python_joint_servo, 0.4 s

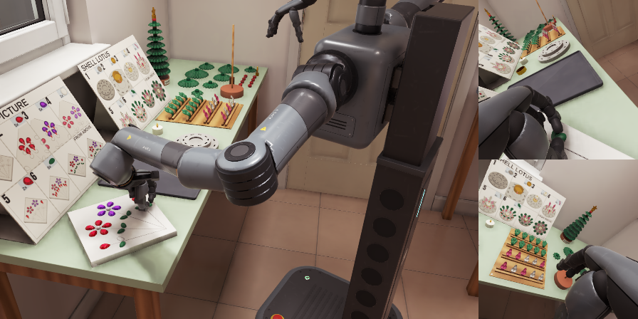R joints 69 131 -55 129 -71 56 -155, 419 -298 1096, 0 1 -100, 100 0 0, 96, tips 17 -13 122, 29 106 123, 6 107 125, -18 107 121. L joints -14 77 0 106 111 -61 -55, 422 401 792, -10 -10 -99, -55 84 -3, 0, tips 17 -35 108, 25 -57 109, 6 -44 70, -13 -41 63. Torso joints 601. Camera -252 1021 1455, 46 -73 -50, -83 -55 3
right.servo_j([1.200, 2.288, -0.957, 2.260, -1.245, 0.982, -2.712])
right.gripper.move(0.096)
right.move_thumb(0.017, -0.013, 0.122)
right.move_index(0.029, 0.106, 0.123)
right.move_middle(0.006, 0.107, 0.125)
right.move_ring(-0.018, 0.107, 0.121)
left.servo_j([-0.236, 1.352, -0.004, 1.846, 1.940, -1.069, -0.959])
left.gripper.move(0.000)
left.move_thumb(0.017, -0.035, 0.108)
left.move_index(0.025, -0.057, 0.109)
left.move_middle(0.006, -0.044, 0.070)
left.move_ring(-0.013, -0.041, 0.063)
torso.move(0.601)

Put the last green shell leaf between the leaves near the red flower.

right.servo_j([1.200, 2.287, -0.957, 2.260, -1.246, 0.982, -2.711])
left.servo_j([-0.203, 1.331, 0.028, 1.668, 2.001, -1.247, -1.169])
left.move_thumb(0.018, -0.037, 0.107)
left.move_index(0.025, -0.056, 0.109)
left.move_middle(0.006, -0.044, 0.071)
